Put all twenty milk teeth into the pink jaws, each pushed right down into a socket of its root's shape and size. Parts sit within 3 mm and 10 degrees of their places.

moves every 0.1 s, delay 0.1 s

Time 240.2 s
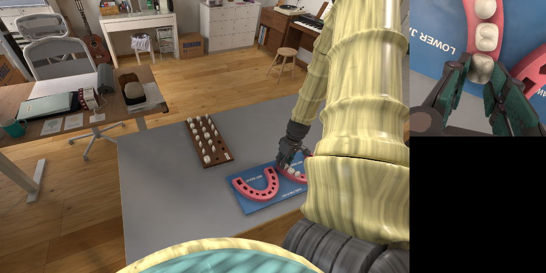C545 R594687394501600499414500449028e578513371 E470545

R499502499500500500510
R499502499500500500509
hold
R500499500
R500497500
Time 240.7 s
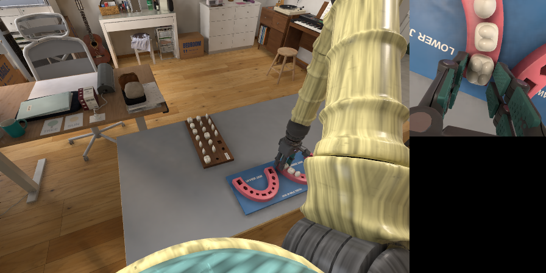C545 R594687394501600499414500449037e578513371 E470545

R500492500
R499485500
R499477499
R496472500500500500489
R482470504500501500500
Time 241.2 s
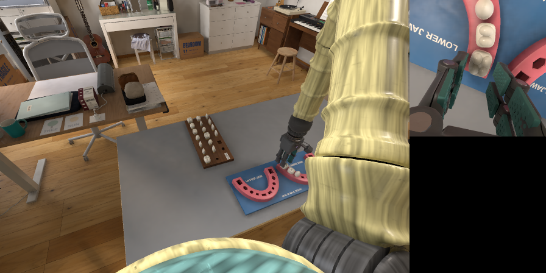C545 R594679394500600499414500449033e576506367 E470545

R466471508500502500500
R453479512500503500500
R447489513500503500500
R446496513500503501500
R446499514500503501500e453501505
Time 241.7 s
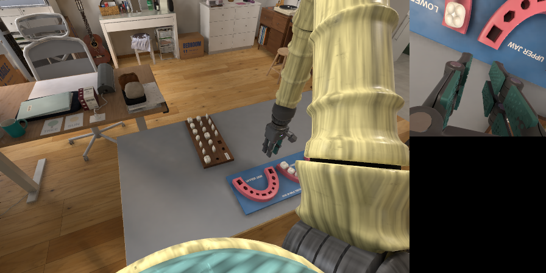C545 R567669401500600499411500454026e554498366 E470545

R446500514500503500500
R444500514500503500500
R444500513501503501500
R446500513501502501500
R447500513500502501500
